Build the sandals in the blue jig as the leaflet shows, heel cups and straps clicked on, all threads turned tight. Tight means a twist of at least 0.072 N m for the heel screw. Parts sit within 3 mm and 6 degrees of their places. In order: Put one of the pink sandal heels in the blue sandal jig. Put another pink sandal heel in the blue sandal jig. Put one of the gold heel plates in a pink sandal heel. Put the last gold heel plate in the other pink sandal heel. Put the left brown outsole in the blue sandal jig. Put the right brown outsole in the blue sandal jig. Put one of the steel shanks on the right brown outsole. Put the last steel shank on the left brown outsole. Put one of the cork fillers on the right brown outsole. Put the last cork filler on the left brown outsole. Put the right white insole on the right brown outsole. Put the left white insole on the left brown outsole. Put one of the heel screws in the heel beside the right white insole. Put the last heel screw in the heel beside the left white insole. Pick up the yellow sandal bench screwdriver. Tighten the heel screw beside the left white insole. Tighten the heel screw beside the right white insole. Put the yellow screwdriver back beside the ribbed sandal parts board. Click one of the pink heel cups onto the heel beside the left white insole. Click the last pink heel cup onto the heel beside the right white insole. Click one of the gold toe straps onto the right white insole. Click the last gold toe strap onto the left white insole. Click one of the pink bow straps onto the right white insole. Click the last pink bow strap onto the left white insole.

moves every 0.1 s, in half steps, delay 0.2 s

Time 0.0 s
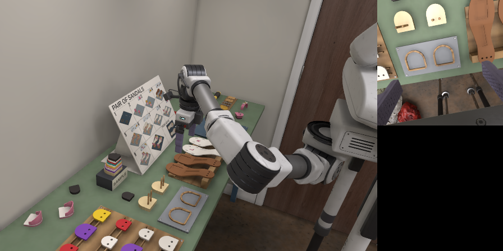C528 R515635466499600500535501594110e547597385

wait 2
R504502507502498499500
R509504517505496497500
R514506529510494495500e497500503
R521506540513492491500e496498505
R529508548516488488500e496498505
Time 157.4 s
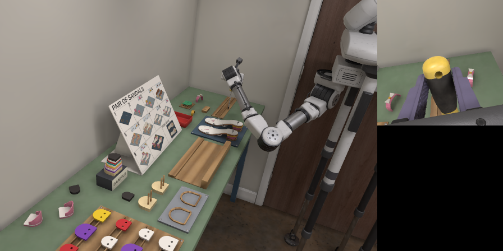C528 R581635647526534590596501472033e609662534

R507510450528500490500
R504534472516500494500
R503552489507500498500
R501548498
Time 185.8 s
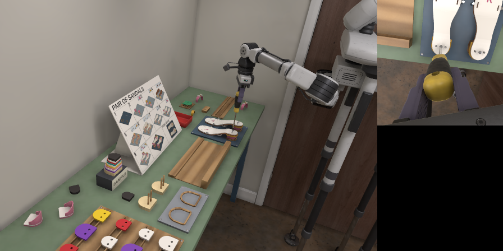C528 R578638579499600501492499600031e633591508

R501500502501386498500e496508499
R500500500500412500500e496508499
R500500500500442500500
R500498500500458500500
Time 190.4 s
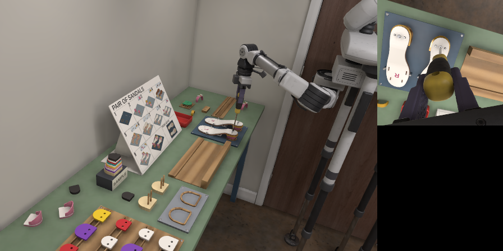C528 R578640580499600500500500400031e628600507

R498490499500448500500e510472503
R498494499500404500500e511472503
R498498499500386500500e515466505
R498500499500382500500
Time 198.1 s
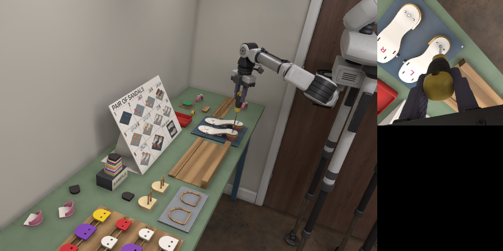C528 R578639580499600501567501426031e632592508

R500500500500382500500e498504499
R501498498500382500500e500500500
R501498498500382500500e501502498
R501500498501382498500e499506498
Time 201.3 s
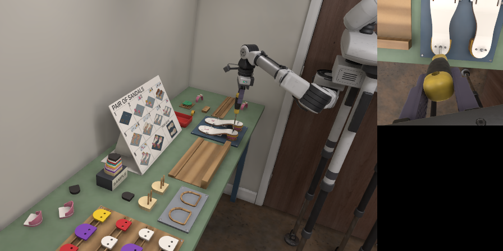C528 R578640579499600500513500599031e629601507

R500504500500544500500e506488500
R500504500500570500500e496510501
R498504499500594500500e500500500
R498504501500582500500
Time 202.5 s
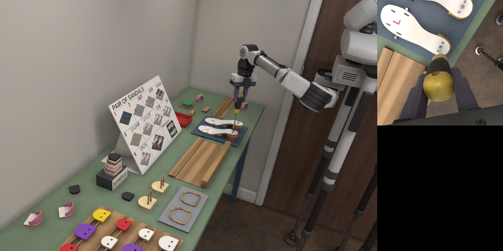C528 R578640580499600500596501528031e629599507

R500504500500612500500e504492499
R500504500500586500500e504492501
R500504500500558500500
R500504500500544500500
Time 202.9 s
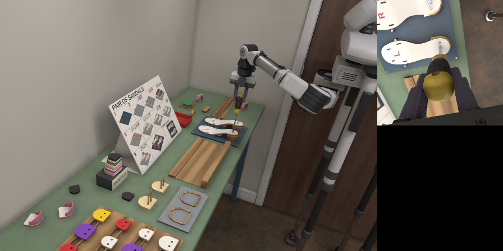C528 R578640580499600500589501454031e628600507

R500504500500540500500e496510499
R500504500500538500500e502496499
R500504500500544500500e509484498
R500504500500570500500e502500499
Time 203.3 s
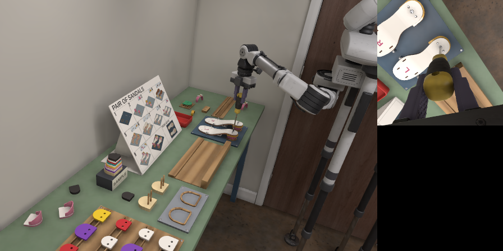C528 R578640580499600500566501425031e628602507

R500504500500600500500e502498499
R500504500500614500500e498506499
R500502500502608501500e504492501
R500496500500564500500e508480500
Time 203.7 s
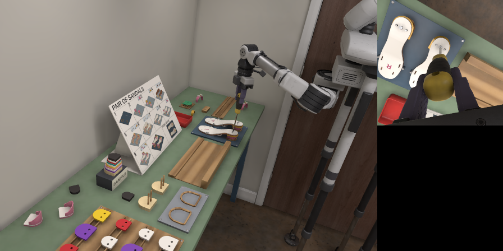C528 R578640580499600500521500402031e628600507

R500488500500508500500
R500488500500448500500
R498494499500404500500
R498498499500384500500e517462505
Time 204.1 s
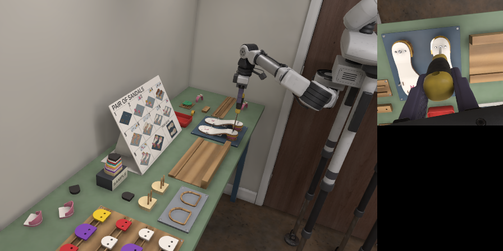C528 R578639580499600500476500403031e629597508

R498500499500382500500
R498500499500382500500e510482503
R498500499500382500500e501502498
R501500498500382500500e502500499
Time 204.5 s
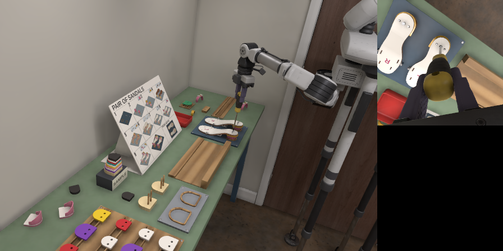C528 R578639580499600500550501413031e632590509

R501498498500382500500e498504499
R501498498498382499500e500498500
R500500500498382499500e498502499
R500500500500382500500e500502500
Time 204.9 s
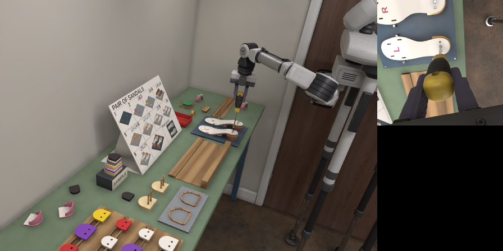C528 R578639580499600501598501482031e632590508

R500500500500382500500e502500499
R501500498500382500500e501504498
R501500498500382500500e502498499
R502500501500382500500e499504498
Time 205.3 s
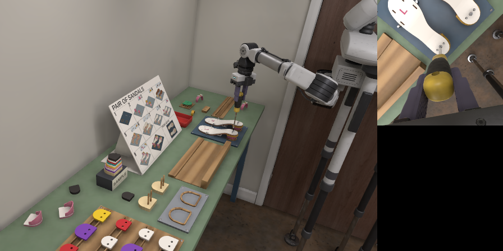C528 R578639580499600500578501563031e632590508

R502498501500382500500e500500500
R502500501500382500500e500502500
R502500501500382500500e504494501
R502500501500382500500e502496501
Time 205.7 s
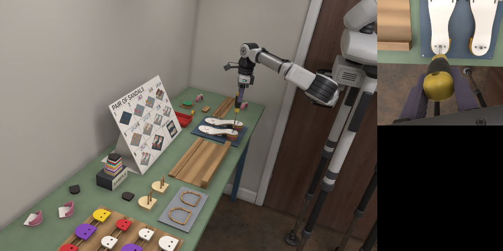C528 R578639580499600500503500600031e632591508

R500498500500382500500e504492501
R500500500500382500500e498504499
R500500500500388500500e500500500
R502500501500428500500
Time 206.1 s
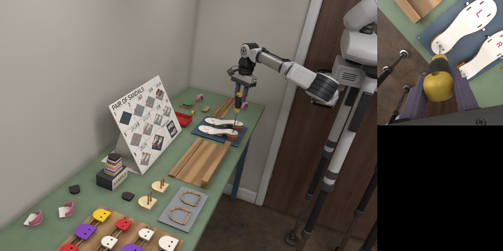C528 R578639580499600500426499567031e633590508

hold
R500500500500496500500
hold
R500500500500502500500
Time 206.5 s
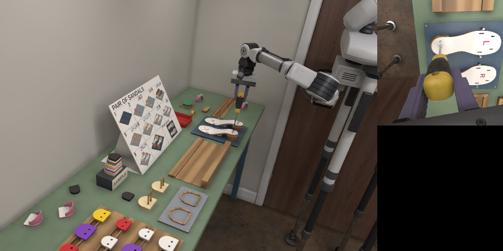C528 R579639580499600500402499520031e633589509

R500506500500512500500
R501514498502528501500
R501512498502564501500
R500504500500598500500e484544491
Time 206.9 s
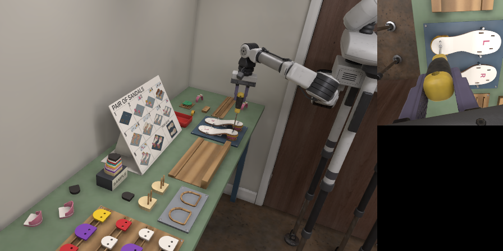C528 R578639580499600500403499523031e633590508

R498504499500614500500
R498504499500616500500e484536497
R498504499500618500500e496510499
R498504499500614500500e496508501
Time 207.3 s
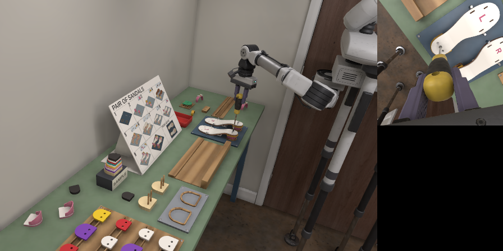C528 R578640579499600501434499575031e630599507

R500504500500586500500e500500500
R500504500500558500500e504490501
R500504500500542500500
R500504500500540500500e498504501
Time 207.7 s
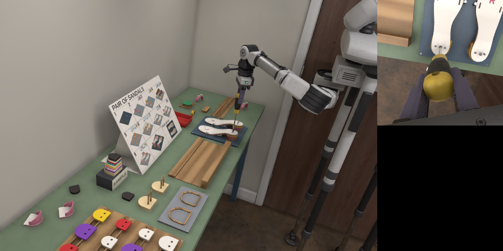C528 R578640579499600501504499600031e629600507

R498504499500540500500
R500504500500544500500
R499504502500570500500e499496502
R498504501500600500500e497498503
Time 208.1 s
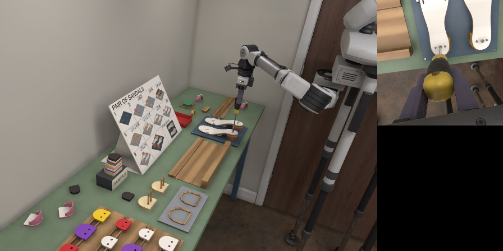C528 R578640579499600501534499594031e629601507

R498504501500614500500e502494501
R499504502499618502500e498504501
R499504502499618502500e502496499
R499504502500618500500e498502499
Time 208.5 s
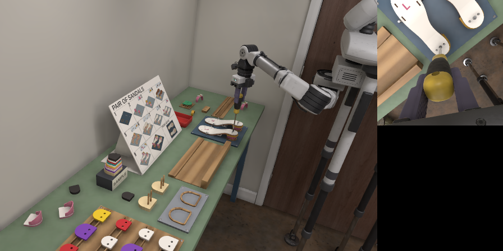C528 R578640579499600501584500555031e629601507

R499504502500618500500e502492501
R499504502500618500500e498504499
R499504502499618502500e500500500
R499504502502618501500e498508499
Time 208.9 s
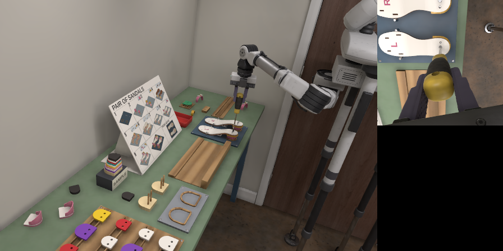C528 R578640580499600501596501473031e629600507

R499504502502618501500e502498499
R501504502501620502500e498508499
R501504502501618502500e502500499
R499504502500610500500e501500498
